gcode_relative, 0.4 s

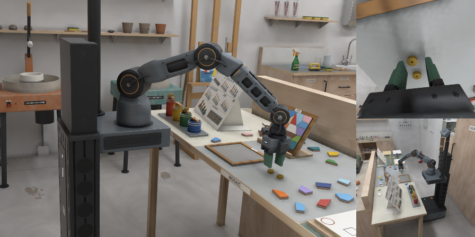R 497 -358 893, 0 1 -100, 100 -1 0, 41. Base. Camera -442 -1441 1426, 42 87 -27, 90 -42 5

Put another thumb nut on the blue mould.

G91 G1 X-5.9 Y-0.3 Z-9.6 A-0.2 B0.1 C-0.3 S41.1
